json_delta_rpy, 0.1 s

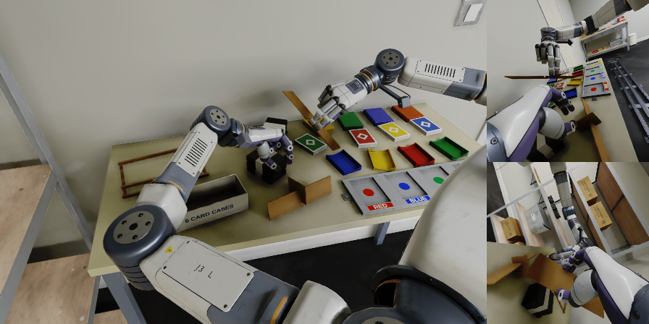R 499 -243 203, 42 45 -79, -16 89 42, 39, tips 15 19 124, 24 72 125, 6 75 125, -10 42 56, -22 41 51. L 505 -103 142, -31 -28 -91, 6 95 -31, 17, tips 15 -31 124, 24 -63 125, 7 -63 125, -10 -40 66, -21 -39 59. Base. Camera 69 378 671, 60 -49 -63, -65 -76 -3

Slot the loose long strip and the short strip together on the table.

{"right": {"position": {"x": 6.3, "y": 7.9, "z": -11.5}, "rotation": {"roll": 1.7, "pitch": 0.9, "yaw": 0.9}, "grip": 0.26}, "left": {"position": {"x": 2.7, "y": 6.6, "z": 4.6}, "rotation": {"roll": -2.5, "pitch": 0.0, "yaw": 1.2}}}
